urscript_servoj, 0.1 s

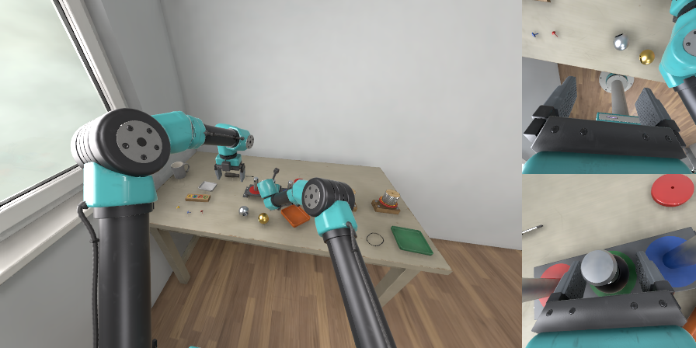R joints -19 70 78 -114 36 -60, 857 68 58, 78 -9 -62, -12 -99 0, 78. L joints -11 31 90 -22 65 22, 649 240 272, 0 0 -100, 0 -100 0, 94. Camera 57 14 719, 81 13 -57, 15 -99 0
servoj([-0.3273, 1.2161, 1.3615, -1.9977, 0.6285, -1.0471]) # right
rq_move(43) # right
servoj([-0.1952, 0.5425, 1.5691, -0.3804, 1.1299, 0.3754]) # left
rq_move(0) # left

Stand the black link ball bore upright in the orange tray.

rq_move(152) # right
